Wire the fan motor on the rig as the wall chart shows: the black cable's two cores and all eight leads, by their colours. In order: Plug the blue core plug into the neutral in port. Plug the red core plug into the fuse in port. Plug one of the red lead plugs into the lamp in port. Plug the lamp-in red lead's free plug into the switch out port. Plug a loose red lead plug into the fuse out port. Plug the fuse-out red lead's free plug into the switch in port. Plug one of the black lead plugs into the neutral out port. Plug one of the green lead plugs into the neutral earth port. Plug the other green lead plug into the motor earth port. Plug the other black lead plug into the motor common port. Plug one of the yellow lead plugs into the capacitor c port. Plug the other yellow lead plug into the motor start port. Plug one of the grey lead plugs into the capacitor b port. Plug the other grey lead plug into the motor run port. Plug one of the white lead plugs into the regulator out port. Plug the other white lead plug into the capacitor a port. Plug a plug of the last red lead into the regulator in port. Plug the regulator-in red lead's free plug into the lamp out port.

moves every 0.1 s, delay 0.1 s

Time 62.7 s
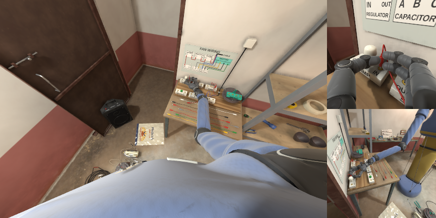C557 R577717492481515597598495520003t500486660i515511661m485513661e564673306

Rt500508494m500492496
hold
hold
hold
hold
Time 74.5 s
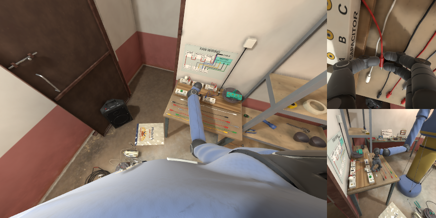C557 R570735420494599508491507401009t500484658i515516659m485516659e556681288

Rt500505500i500496500m500495500
Rt500505500i500495500m500495500
Rt500505500i500495500m500495500
Rt500499500i500495500m500500499
Ri500495500m500500499
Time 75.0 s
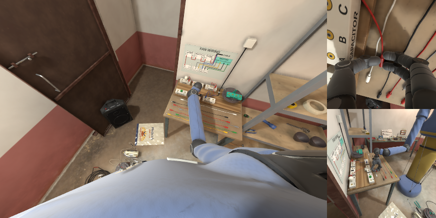C557 R570735420494599508491507401004t500486659i515512660m485514661e556681289

Rt500501499i500499499m500498499
Rt500505498i500499498m500496499
Rt500507496i500497497m500494498
R499497499t500507496m500494497
R499495499t500507496i500495497m500493497
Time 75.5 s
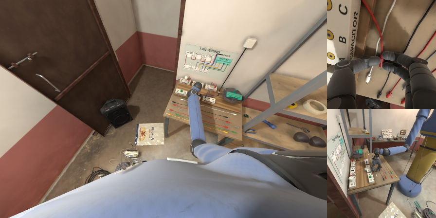C557 R570735420494599508491507401003t500486658i515511660m485513660e556681289

R500492499
R500490499
R499488499
R499486500
R499488500
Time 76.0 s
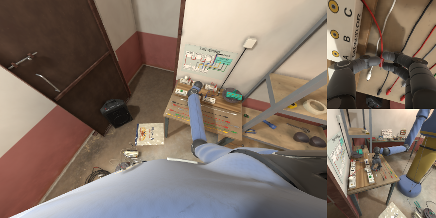C557 R570731420494599508491507401003t500486658i515511660m485513660e558681289

R500493499
hold
hold
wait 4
R500498500
hold
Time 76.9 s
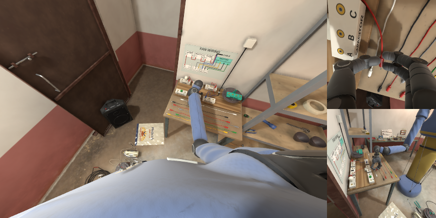C557 R570729420494599508491507401003t500486658i515511660m485513660e559681289

hold
hold
R499484499
R499467501
R498450504502498499500
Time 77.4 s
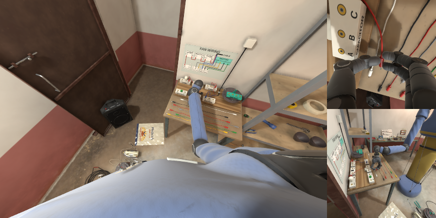C557 R570725420494599508491507401003t500486658i515511660m485513660e562680290

R497442507505495497500e518495511
R496438512509490494500t500507497m500492496
R494439517514486492500
R493442522517484491500
R493446527519483490500
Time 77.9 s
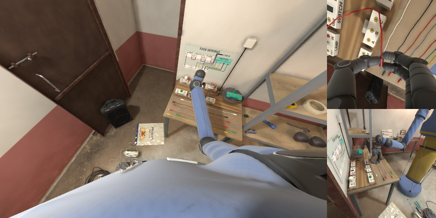C557 R569695427501597523508523403003t500486659i515511660m485513660e572678293

R493451534520482489500
R494457540522482489500
R496467545523482488500
R498479547524483487500e459505494
R502493548525484485500e466506489
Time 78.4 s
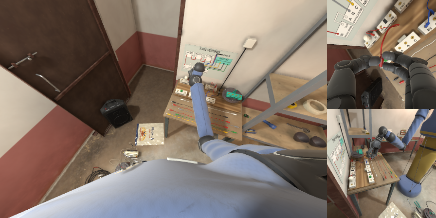C557 R567673449508581558544549425003t500486659i515511660m485513660e564678294

R507506547525486483500e484506486
R513520543524489480500e512505486
R516531539523493477500
R520541532520497474500
R523547524516502472500
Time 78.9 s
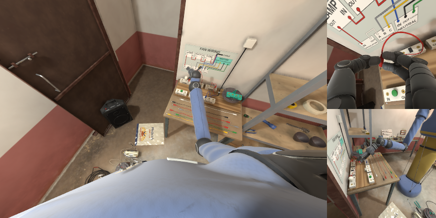C557 R574681473517549586575550457003t500486659i515511660m485513660e570680290

R524547517512507471500
R523544512507510470500
R520538508502514471500
R518533505498517473500
R516528505497515479500e470479547
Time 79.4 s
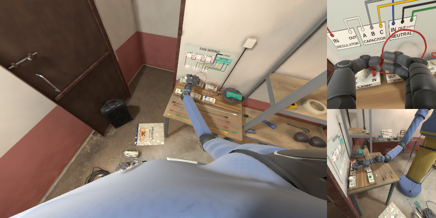C557 R586703482548521585585513449003t500486659i515511660m485513660e566674303

R517524505496511486500e478479542
R515517505497506493500e486483530
R510510505
R505504502
R501500500
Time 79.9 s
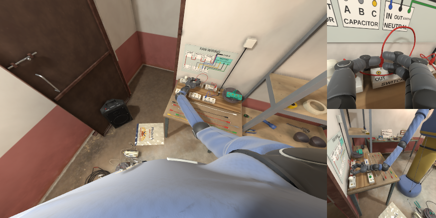C557 R594713485562515577579496438003t500486659i515511660m485513660e561668315

hold
hold
hold
R495501499
R491504498
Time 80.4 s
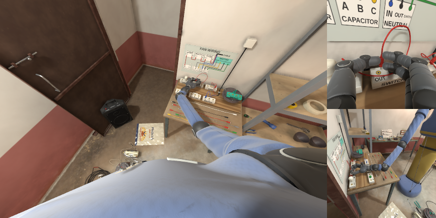C557 R594713485562516577578497438003t500486659i515511660m485513660e560668315

R493505499
R499504501
R502503501
R500503499
hold
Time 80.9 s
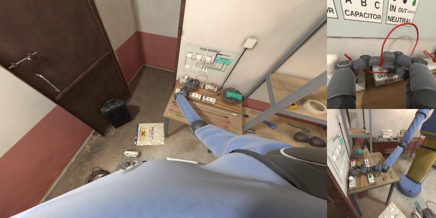C557 R593717486562516577578497438003t500486659i515511660m485513660e558667317

Rm500491495
hold
hold
hold
hold
R499502498
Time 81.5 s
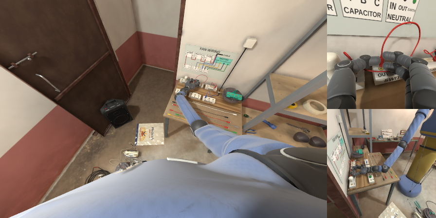C557 R592717486562516577578496438003t500486659i515511660m485513660e558667317

R499505498
hold
hold
hold
Rt500508495i500494497m500493497
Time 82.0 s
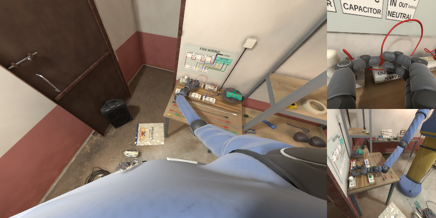C557 R592719486562516577578496438003t500486660i515511660m485513660e557666318

hold
hold
hold
Rt500504496i500498498m500496498
Rt500498498i500504499m500502499
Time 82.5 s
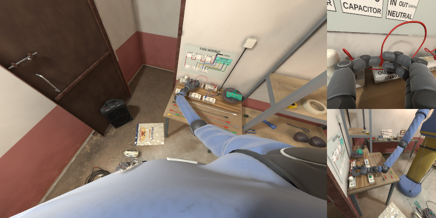C557 R592719485562516577578497438003t500486659i515511660m485513660e557666318

Rt500494499i500508500m500505500
Rt500493500m500506500
Rt500493501m500506501
R499498499t500494501
Rt500494502m500503501
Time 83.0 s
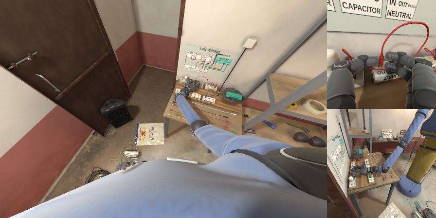C557 R592719485561516577579497438015t500481657i515519660m485519660e558667317

R499497501500500499500
R500492502497496495500
R501487503494491490500
R502489504492489488500m500499500
R501494503493489489500t500498501m500498500
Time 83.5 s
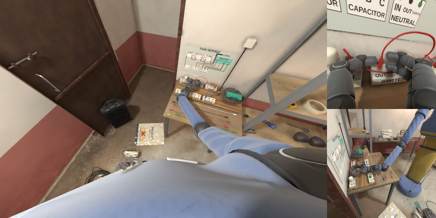C557 R593716486555515582584483448019t500478659i515519660m485521660e567669312

hold
R499499500499498498500t500500501
Rt500502500
hold
Rt500502499
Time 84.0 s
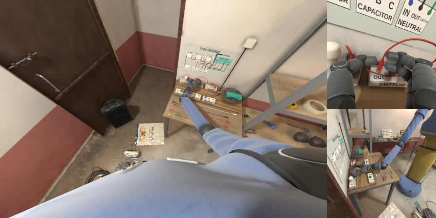C557 R593716487550516585585477454018t500479659i515519660m485519660e571670311

hold
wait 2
R499497498
hold
hold
Ri500499500m500499500
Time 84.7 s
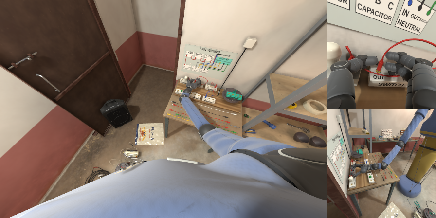C557 R593716487551516585585477453016t500480659i515519660m485519660e571670311

Rt500505500i500495500m500495500
Rm500495500
Ri500495500m500495500
Rt500504500i500495500m500494500
Rt500498500i500495500m500494500
Ri500494499m500500499
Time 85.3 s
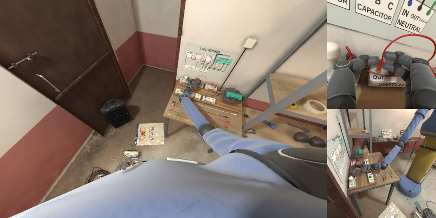C557 R593716487551516585585477453006t500484659i515512661m485512661e571670311

Ri500494499
Ri500494499
Ri500495500
Ri500494499
Rt500509496i500494496m500494497
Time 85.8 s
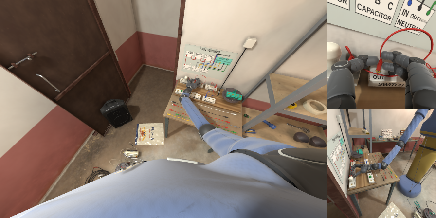C557 R593716487551516585585477453006t500481659i515506661m485513660e571670311

Rt500516491i500490492m500488494
Rt500520488i500486490m500485492
R500499500500500499500t500517490i500488493m500488494
R500502500t500513493i500491495m500490496
R500505499t500509495i500494497m500492497e500496507
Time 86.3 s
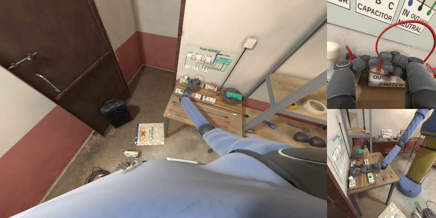C557 R593716487551516585585476453000t500486658i515503659m485511659e571669311

R500509498t500507497i500496498m500494498
R500512498t500505498i500497499m500495499
R499511498t500502499i500499499m500497500
Ri500498499
R501505499t500502499i500497498
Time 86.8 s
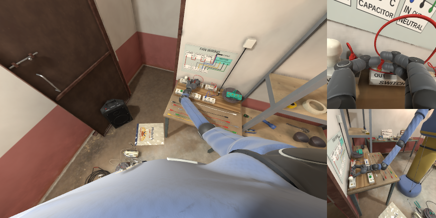C557 R593718488551516585585476453000t500487658i515506660m485512660e571669313

R501496500t500503499i500496498m500495498
R501495500t500504499
R501495500t500504498m500495498
hold
Rt500502499i500497498m500497499
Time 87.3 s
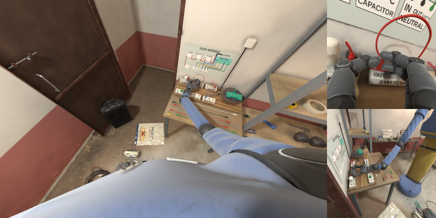C557 R593718487551516585585476454000t500486658i515506660m485511660e571669311

hold
hold
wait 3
Ri500498498
Rt500499500i500504499m500502500
Rt500494501i500511500m500507501
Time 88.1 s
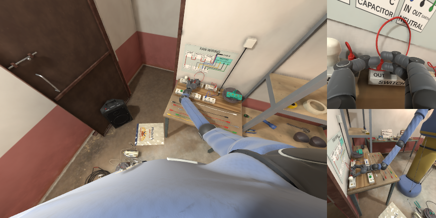C557 R593718487551516585585476453001t500486658i515506660m485511660e571669311

Rt500492502i500514500m500509501
Rt500493501i500512500m500508500
R499498499m500504500
Ri500502500
hold
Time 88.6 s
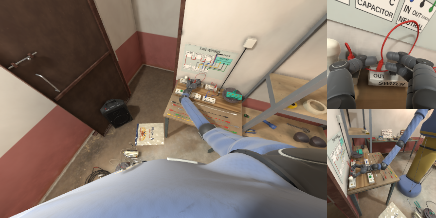C557 R593717487551516585585476453021t500478659i515521660m485521660e571669312

R498497497
R495496492
R492494486
R488491479t500501500
R487486474
